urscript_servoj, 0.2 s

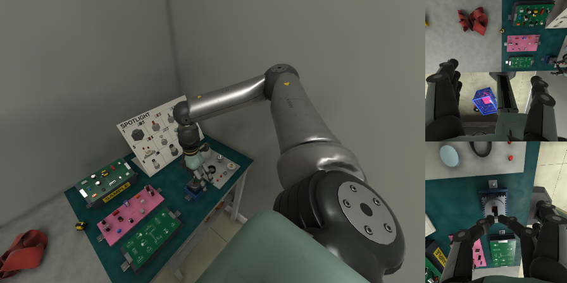R joints 108 53 -120 112 -73 6 -39, 472 -296 117, -3 0 -100, -99 -11 3, 3, tips 0 -11 145, 23 77 145, 0 10 146, -23 78 145. L joints 150 5 -146 69 -83 70 -144, 564 175 503, 0 0 -100, 0 -100 0, 126, tips 0 76 145, 23 -74 147, 0 -74 147, -23 -74 147. Torso joints 743. Base. Head -44 41. Camera 116 -60 678, 54 -53 -65, -69 -72 0
servoj([1.8859, 0.9180, -2.0903, 1.9617, -1.2717, 0.0978, -0.6797]) # right
rq_move(248) # right
set_thumb([0.000, -0.011, 0.145]) # right
set_index([0.023, 0.077, 0.145]) # right
set_middle([0.000, 0.010, 0.146]) # right
set_ring([-0.023, 0.078, 0.145]) # right
servoj([2.6186, 0.0813, -2.5471, 1.2048, -1.4501, 1.2223, -2.5137]) # left
rq_move(0) # left
set_thumb([0.000, 0.076, 0.145]) # left
set_index([0.023, -0.074, 0.147]) # left
set_middle([0.000, -0.074, 0.147]) # left
set_ring([-0.023, -0.074, 0.147]) # left
set_torso([0.743])
set_base([0.000, 0.000, 0.0000])
set_head([-0.7681, 0.7105])

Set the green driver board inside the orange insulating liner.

servoj([1.8836, 0.9177, -2.0909, 1.9596, -1.2701, 0.0963, -0.6815]) # right
rq_move(255) # right
set_thumb([0.000, -0.002, 0.141]) # right
set_middle([0.000, -0.003, 0.140]) # right
